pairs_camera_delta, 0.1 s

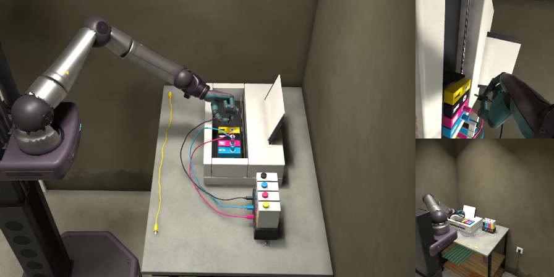R 85 -61 1794, 38 92 -12, 89 -33 31, 2, tips 18 33 107, 19 55 109, 7 46 62, -11 44 55, -23 42 50. Base. Camera 1448, 0 -69 -73

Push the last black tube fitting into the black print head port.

position x=+0 y=+0 z=+0 grip=-2 thumb thumb_x=+0 thumb_y=+8 thumb_z=-4 index index_x=+3 index_y=-14 index_z=-9 middle middle_x=+0 middle_y=-1 middle_z=+0 ring ring_x=+0 ring_y=+0 ring_z=+1 little little_x=+0 little_y=+0 little_z=+0 | base forward=+0 left=+0 turn_left=+0.0
